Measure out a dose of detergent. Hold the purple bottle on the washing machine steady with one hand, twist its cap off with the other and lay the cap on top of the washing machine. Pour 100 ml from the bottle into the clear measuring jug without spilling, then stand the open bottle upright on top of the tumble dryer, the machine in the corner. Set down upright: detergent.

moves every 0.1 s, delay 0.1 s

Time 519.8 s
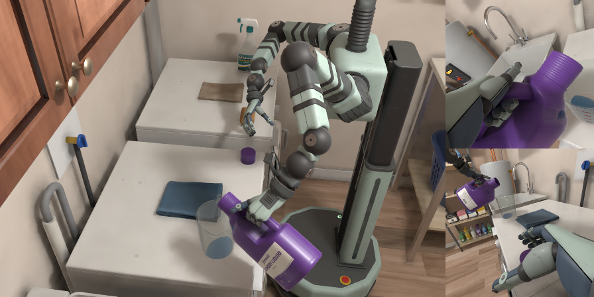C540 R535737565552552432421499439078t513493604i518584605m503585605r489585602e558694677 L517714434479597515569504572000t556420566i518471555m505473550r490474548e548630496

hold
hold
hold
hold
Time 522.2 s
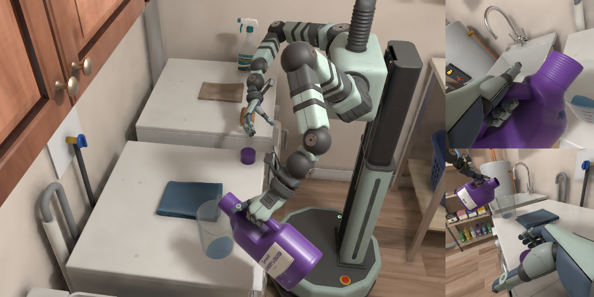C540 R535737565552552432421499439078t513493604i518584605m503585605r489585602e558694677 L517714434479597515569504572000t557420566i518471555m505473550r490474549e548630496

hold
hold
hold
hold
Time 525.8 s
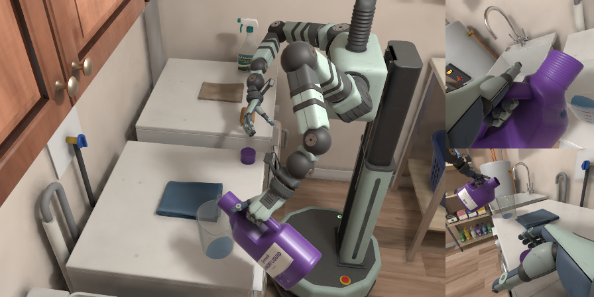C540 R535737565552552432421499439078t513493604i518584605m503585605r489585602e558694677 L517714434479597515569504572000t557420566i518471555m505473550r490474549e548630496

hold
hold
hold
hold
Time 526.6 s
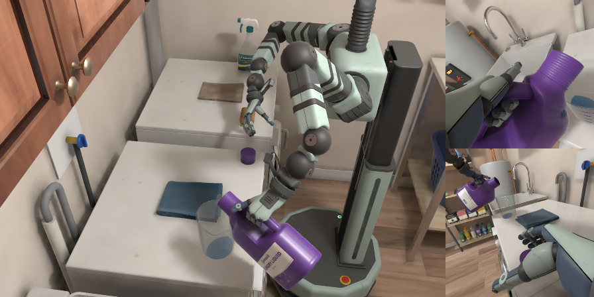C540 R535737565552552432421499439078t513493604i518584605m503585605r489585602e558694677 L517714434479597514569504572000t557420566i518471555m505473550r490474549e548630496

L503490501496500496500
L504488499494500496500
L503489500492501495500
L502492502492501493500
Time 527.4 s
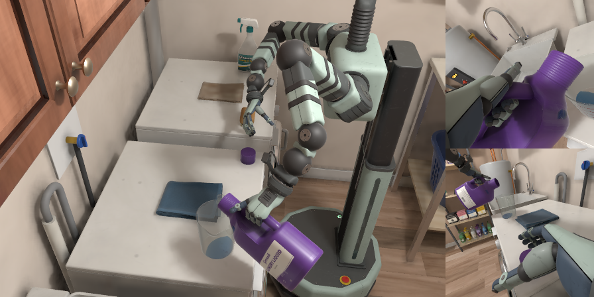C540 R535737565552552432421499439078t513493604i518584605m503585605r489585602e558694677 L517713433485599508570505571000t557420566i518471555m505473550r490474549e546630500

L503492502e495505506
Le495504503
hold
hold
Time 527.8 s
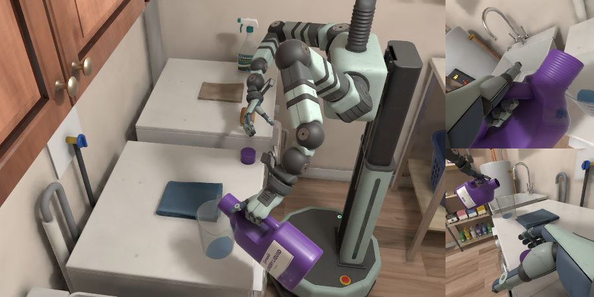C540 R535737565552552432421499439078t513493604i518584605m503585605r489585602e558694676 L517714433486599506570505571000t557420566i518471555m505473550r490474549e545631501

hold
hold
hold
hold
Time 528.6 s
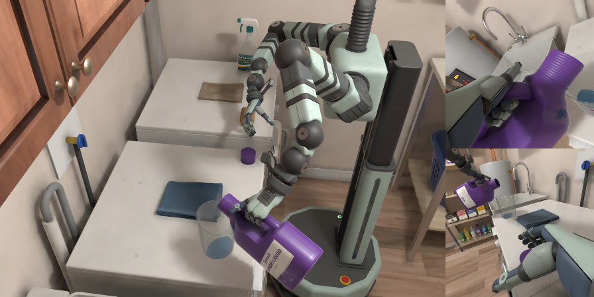C540 R535737565552552432421499439078t513493604i518584605m503585605r489585602e558694677 L517714433486599506570505571000t557420566i518471555m505473550r490474549e544631502

hold
hold
hold
hold
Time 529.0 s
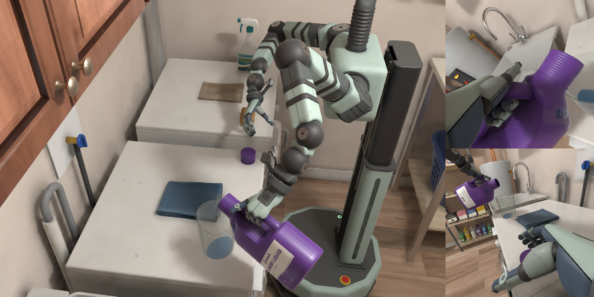C540 R535737565552552432421499439078t513493604i518584605m503585605r489585602e558694677 L517714433486599506570505571000t557420566i518471555m505473550r490474549e544631502

hold
hold
hold
hold
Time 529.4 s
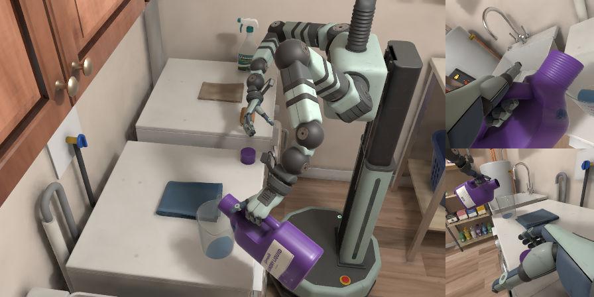C540 R535737565552552432421499439078t513493604i518584605m503585605r489585602e558694677 L517714433486599506570506571000t557420566i518471555m505473550r490474549e544631502

hold
hold
L502492503
L502492502496500495500
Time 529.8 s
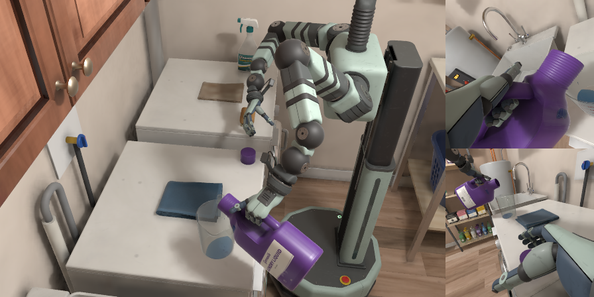C540 R535737565552552432421499439078t513493604i518584605m503585605r489585602e558694677 L517714433486599506570505571000t557420566i518471555m505473550r490474549e544631502

hold
L503492501496500496500
hold
L503492502
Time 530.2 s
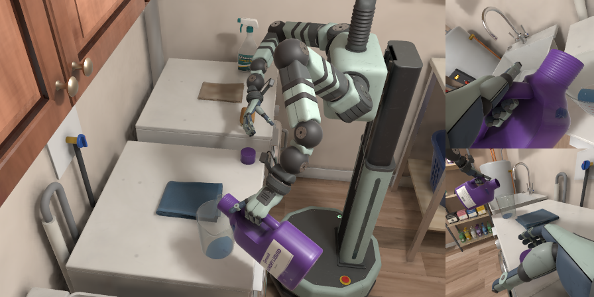C540 R535737565552552432421499439078t513493604i518584605m503585605r489585602e558694677 L517714433487599505570505571000t557420566i518471555m505473550r490474549e544631502

hold
hold
hold
hold
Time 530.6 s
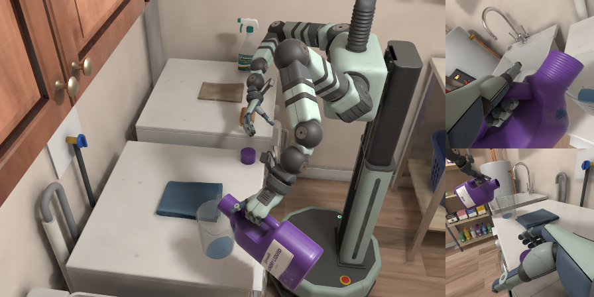C540 R535737565552552432421499439078t513493604i518584605m503585605r489585602e558694677 L517714433487599505570505572000t557420566i518471555m505473550r490474549e544631502

hold
hold
L503492502496500496500
L503492502
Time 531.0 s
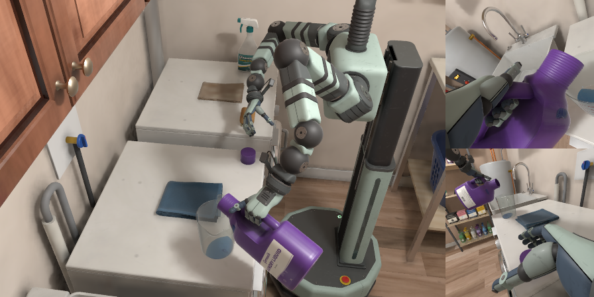C540 R535737565552552432421499439078t513493604i518584605m503585605r489585602e558694677 L517714433487599505570505571000t557420566i518471555m505473550r490474549e544631502

L502492503496500496500
hold
hold
hold
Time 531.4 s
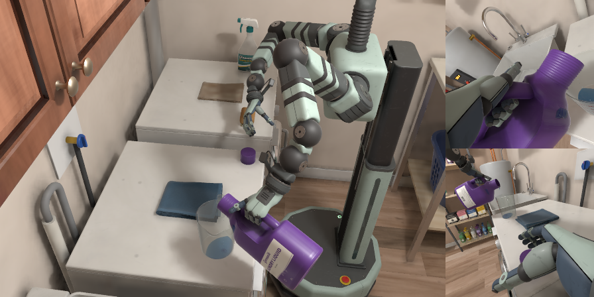C540 R535737565552552432421499439078t513493604i518584605m503585605r489585602e558694677 L517714433488599504570505572000t557420566i518471555m505473550r490474549e544631503

hold
hold
hold
hold
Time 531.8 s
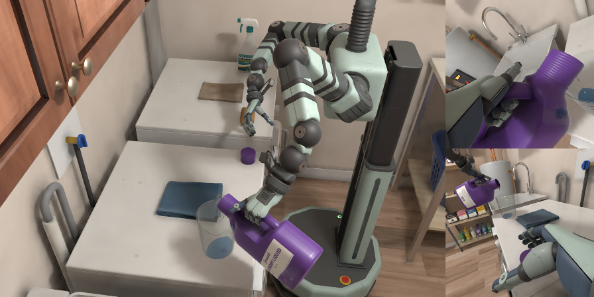C540 R535737565552552432421499439078t513493604i518584605m503585605r489585602e558694677 L517714433488599504570505572000t557420566i518471555m505473550r490474549e544631503

hold
hold
L503492502496500496500
L503492502496500495500
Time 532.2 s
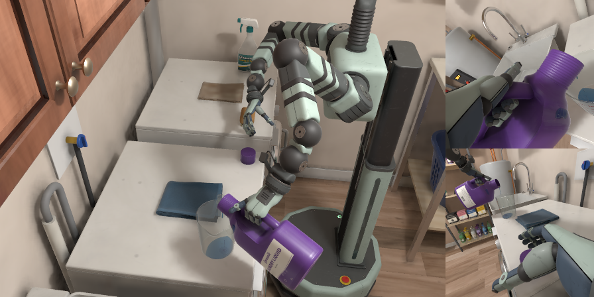C540 R535737565552552432421499439078t513493604i518584605m503585605r489585602e558694677 L517714433488599504570506572000t557420566i518471555m505473550r490474549e544631503

hold
hold
hold
hold
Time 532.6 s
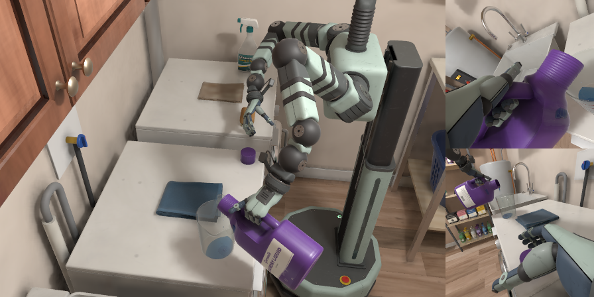C540 R535737565552552432421499439078t513493604i518584605m503585605r489585602e558694677 L517714433489599503570505572000t557420566i518471555m505473550r490474549e543631504

hold
hold
L502492502
hold
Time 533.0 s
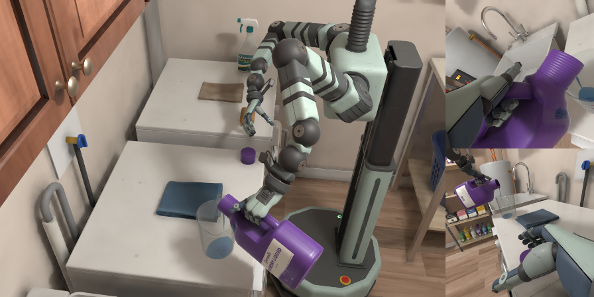C540 R535737565552552432421499439078t513493604i518584605m503585605r489585602e558694677 L517714433489599503570505572000t557420566i518471555m505473550r490474549e543631504

hold
hold
L503492502496500496500
hold
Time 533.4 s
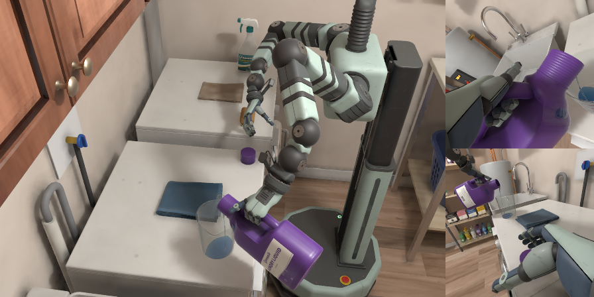C540 R535737565552552432421499439078t513493604i518584605m503585605r489585602e558694677 L517714433489599503570505572000t557420566i518471555m505473550r490474549e543631504

L502492502496500496500
L502492502496500496500
hold
hold
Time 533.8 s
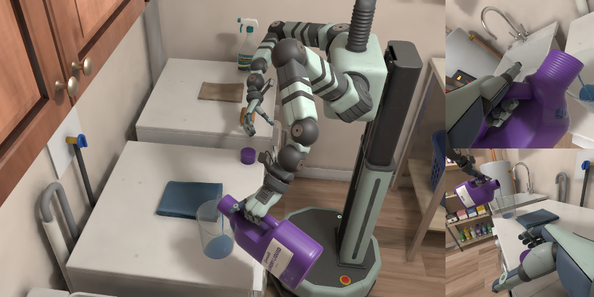C540 R535737565552552432421499439078t513493604i518584605m503585605r489585602e558694677 L517714433490599502570505572000t557420566i518471555m505473550r490474549e543632505

hold
hold
hold
hold
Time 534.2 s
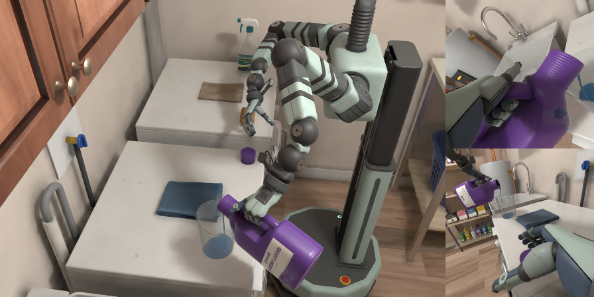C540 R535737565552552432421499439078t513493604i518584605m503585605r489585602e558694677 L517714433490599502570505572000t557420566i518471555m505473550r490474549e543632505

hold
hold
hold
L503492502496500496500
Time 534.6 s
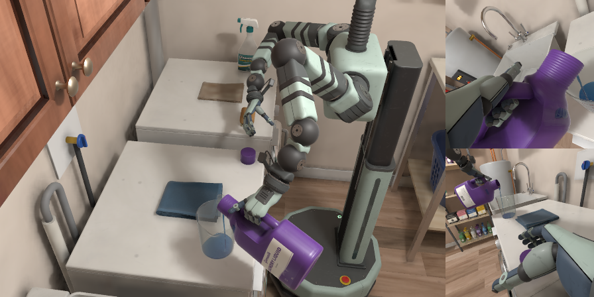C540 R535737565552552432421499439078t513493604i518584605m503585605r489585602e558694677 L517714433490599502570505572000t557420566i518471555m505473550r490474549e543632505

hold
hold
hold
hold
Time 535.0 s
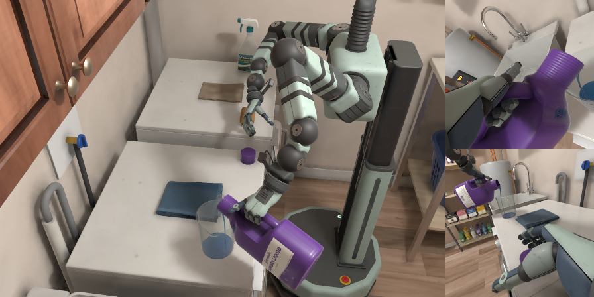C540 R535737565552552432421499439078t513493604i518584605m503585605r489585602e558694676 L517714433491600501570505572000t557420566i518471555m505473550r490474549e542632505

hold
hold
hold
hold
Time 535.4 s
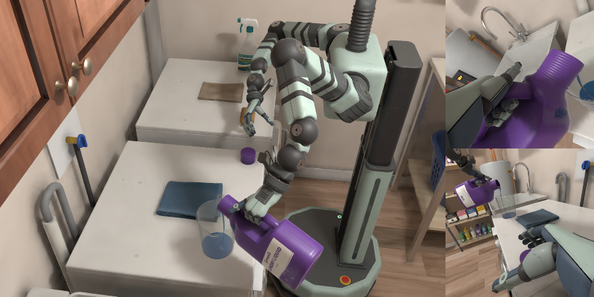C540 R535737565552552432421499439078t513493604i518584605m503585605r489585602e558694676 L517714433491600501570505572000t557420566i518471555m505473550r490474549e542632505

hold
hold
hold
hold
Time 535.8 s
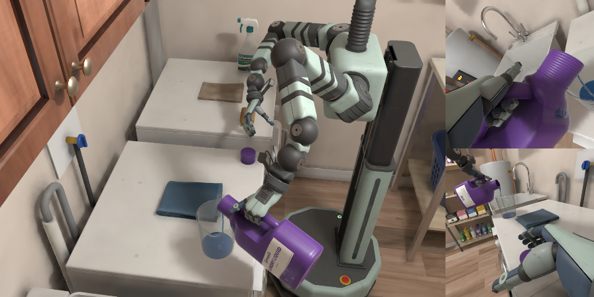C540 R535737565552552432421499439078t513493604i518584605m503585605r489585602e558694676 L517714433491600501570505572000t557420566i518471555m505473550r490474549e542632505

hold
hold
hold
hold
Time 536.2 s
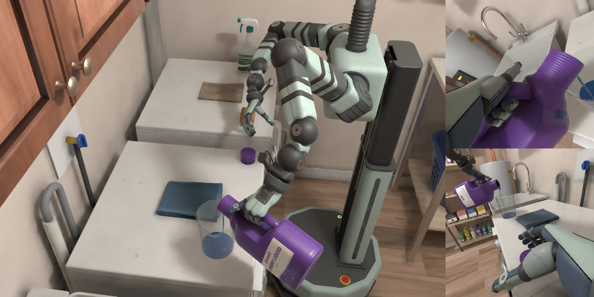C540 R535737565552552432421499439078t513493604i518584605m503585605r489585602e558694676 L517714433491600501570505572000t557420566i518471555m505473550r490474549e542632505

hold
hold
hold
hold
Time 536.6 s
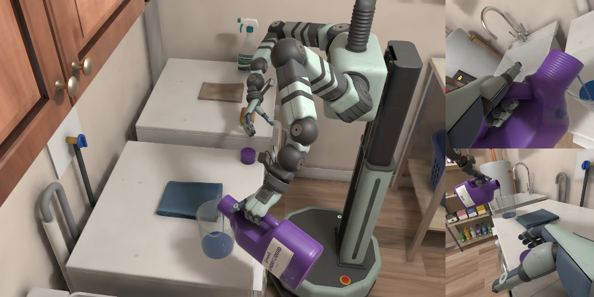C540 R535737565552552432421499439078t513493604i518584605m503585605r489585602e558694676 L517714433491600501570505572000t557420566i518471555m505473550r490474549e542632505

L502492502497500496500
L502492503496500495500
hold
hold
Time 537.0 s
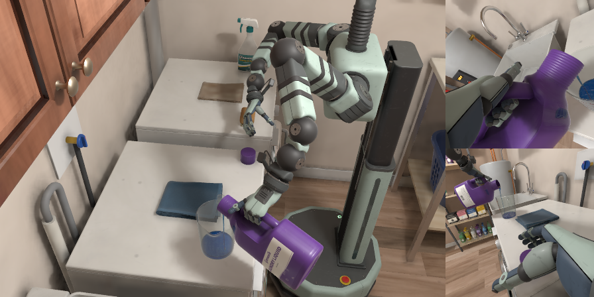C540 R535737565552552432421499439078t513493604i518584605m503585605r489585602e558694676 L517714433492600501570505572000t557420566i518471555m505473550r490474549e542632506

hold
hold
hold
hold
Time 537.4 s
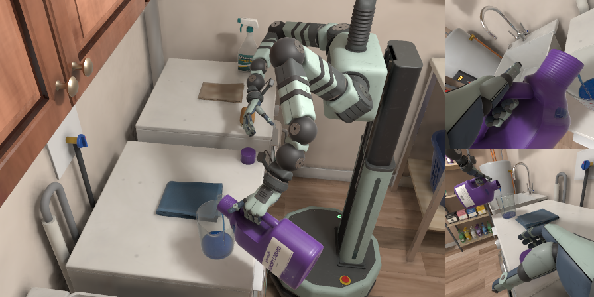C540 R535737565552552432421499439078t513493604i518584605m503585605r489585602e558694676 L517714433492600501570505572000t557420566i518471555m505473550r490474549e542632506

hold
hold
hold
hold
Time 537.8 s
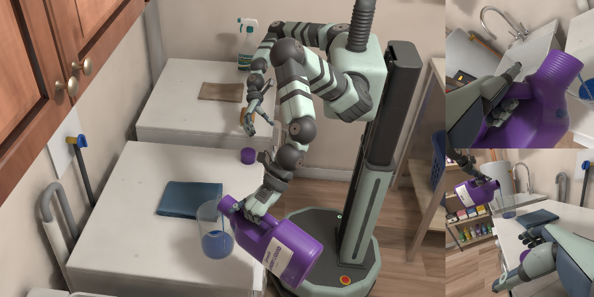C540 R535737565552552432421499439078t513493604i518584605m503585605r489585602e558694676 L517714433492600501570505572000t557420566i518471555m505473550r490474549e542632506

L503492501499500499500e502502493
L504491501501500502500e506500487
L504491501502500503500e506500487
L504491501501500501500e504502489
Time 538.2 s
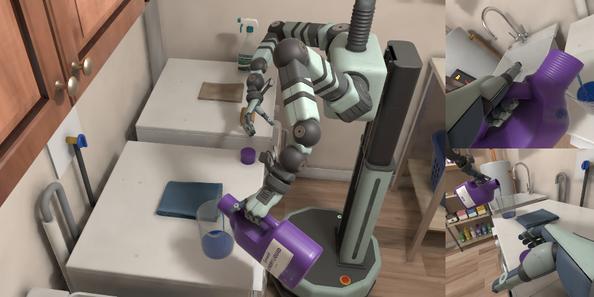C540 R535737565552551432421499439078t513493604i518584605m503585605r489585602e558694676 L517714433487599505570505572000t557420566i518471555m505473550r490474549e544631503

L503492502499500499500e500503495
Le497504499
L502492503
hold
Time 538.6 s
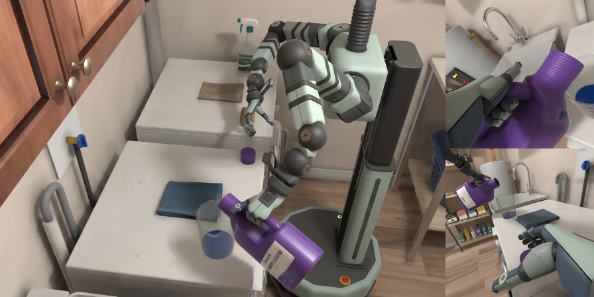C540 R535737565552552432421499439078t513493604i518584605m503585605r489585602e558694676 L517713433484598508570505572000t557420566i518471555m505473550r490474549e546630500

hold
hold
hold
hold
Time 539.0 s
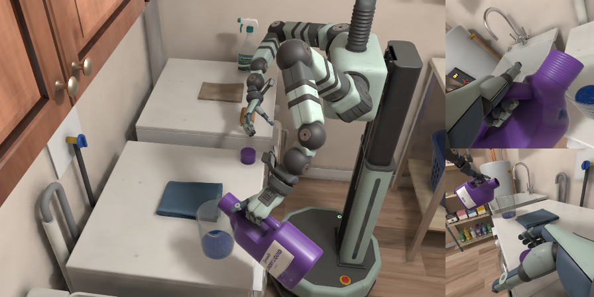C540 R535737565552552432421499439078t513493604i518584605m503585605r489585602e558694677 L517713433484598508569506572000t557420566i518471555m505473550r490474549e545630500

hold
hold
hold
hold
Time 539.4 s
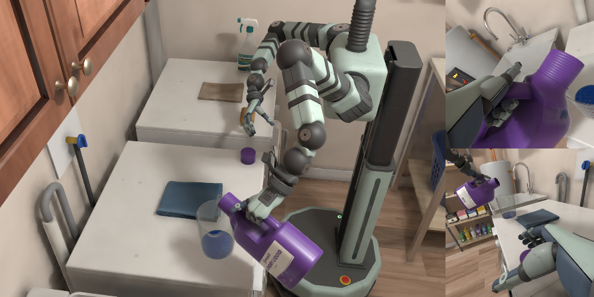C540 R535737565552552432421499439078t513493604i518584605m503585605r489585602e558694676 L517713433484598508569506572000t557420566i518471555m505473550r490474549e545630500

hold
hold
hold
hold
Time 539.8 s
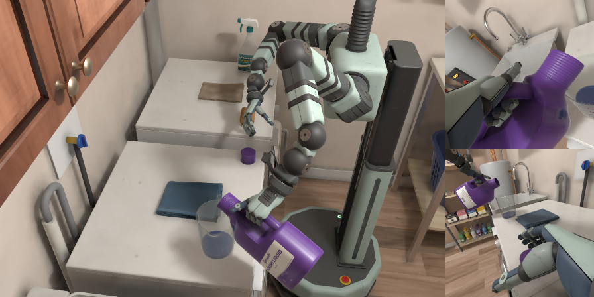C540 R535737565552552432421499439078t513493604i518584605m503585605r489585602e558694676 L517713433484598508569506572000t557420566i518471555m505473550r490474549e545630500

hold
hold
hold
hold
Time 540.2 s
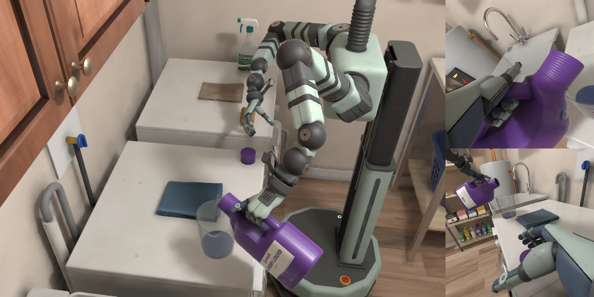C540 R535737565552552432421499439078t513493604i518584605m503585605r489585602e558694676 L517713433484598508569506572000t557420566i518471555m505473550r490474549e545630500

hold
hold
hold
hold
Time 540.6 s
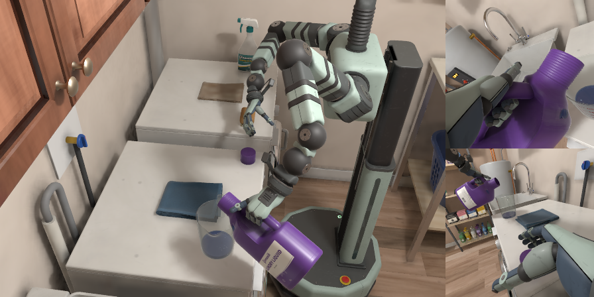C540 R535737565552552432421499439078t513493604i518584605m503585605r489585602e558694676 L517713433484598508569506572000t557420566i518471555m505473550r490474549e545630500

hold
hold
hold
hold
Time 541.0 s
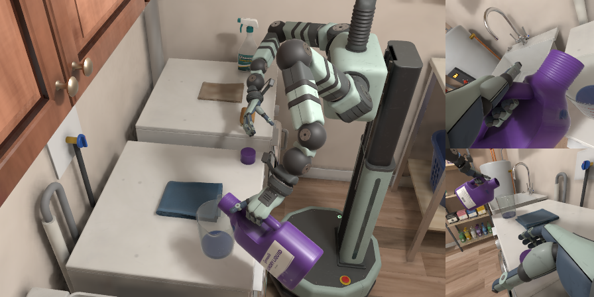C540 R535737565552552432421499439078t513493604i518584605m503585605r489585602e558694676 L517713433484598508569506572000t557420566i518471555m505473550r490474549e545630500

hold
hold
hold
hold
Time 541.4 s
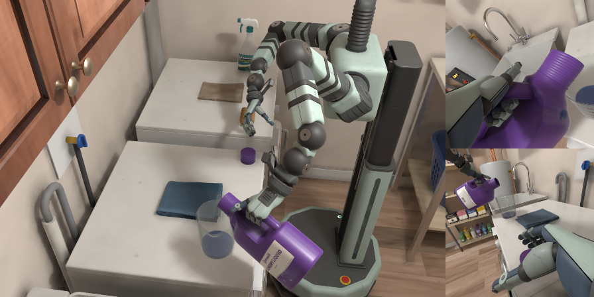C540 R535737565552552432421499439078t513493604i518584605m503585605r489585602e558694676 L517713433484598508569506572000t557420566i518471555m505473550r490474549e545630500

hold
hold
hold
hold
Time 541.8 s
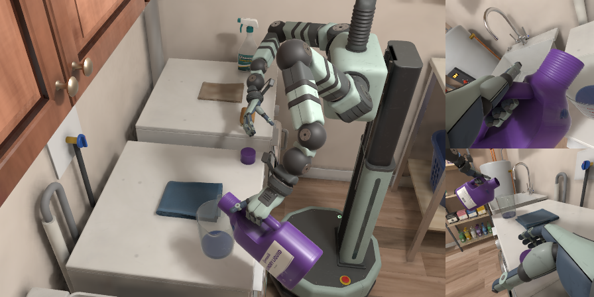C540 R535737565552552432421499439078t513493604i518584605m503585605r489585602e558694676 L517713433484598508569506572000t557420566i518471555m505473550r490474549e545630500

hold
hold
hold
hold
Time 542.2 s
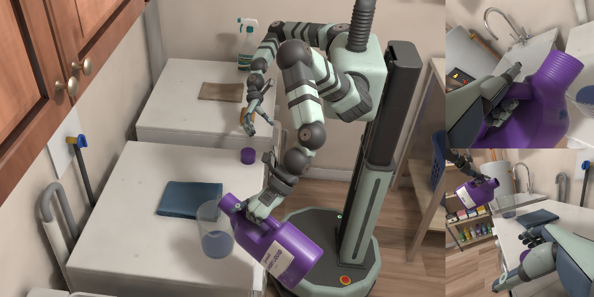C540 R535737565552552432421499439078t513493604i518584605m503585605r489585602e558694676 L517713433484598508569506572000t557420566i518471555m505473550r490474549e545630500

hold
hold
hold
hold
